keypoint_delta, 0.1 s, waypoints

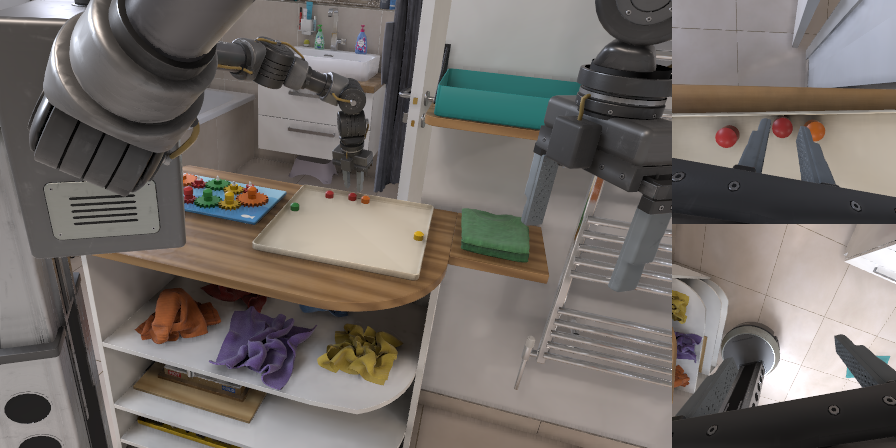R 233 205 400, 0 100 0, 28 0 -96, 110. L 90 568 1395, 11 97 21, 88 0 -47, 31. Base. Camera 619, 3 45 89, 100 -6 0

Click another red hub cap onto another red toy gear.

R500500499 L500517500500501500500501500 B500500500
